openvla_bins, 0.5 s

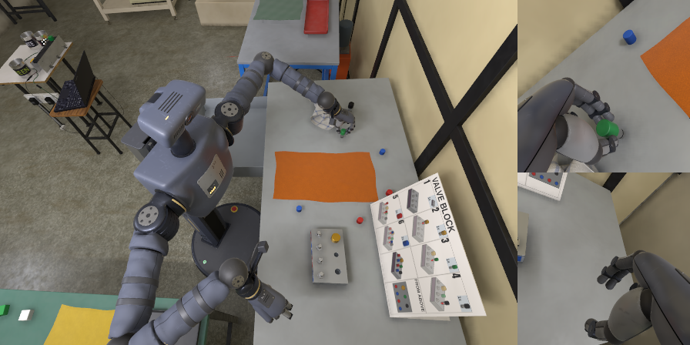R 50 389 791, 10 52 85, 81 45 -37, 50, tips 15 14 124, 24 79 125, 7 79 125, -10 40 66, -22 39 60. L 411 -200 1275, 10 52 85, -99 4 9, 17, tips 15 -29 124, 23 -61 125, 6 -62 125, -10 -40 62, -21 -39 56. Base. Camera 1919, -10 -52 -85

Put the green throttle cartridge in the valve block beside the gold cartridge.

128 128 128 128 128 128 132 128 128 128 128 128 128 128 128 128 128 128 128 128 128 128 125 115 105 128 128 128 5 128 125 127 128 129 127 128 129 128 128 128 126 128 127 126 128 128 128
